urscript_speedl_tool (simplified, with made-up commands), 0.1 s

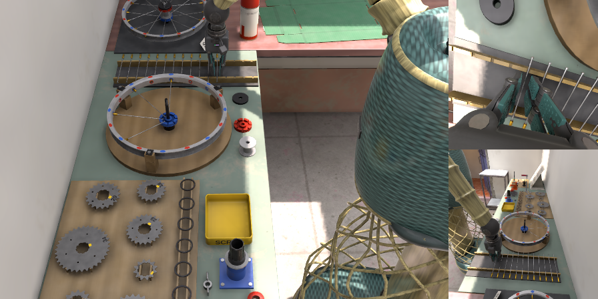R -26 1082 1464, 0 100 0, -100 0 -1, 17. Base. Camera 1130, 0 72 70, 100 0 0

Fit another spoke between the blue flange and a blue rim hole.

speedl(in_tool([-0.002, -0.001, 0.024, 0.00, 0.00, 0.00]), a=5)
rq_move(216)
set_base([0.000, 0.000, 0.00])
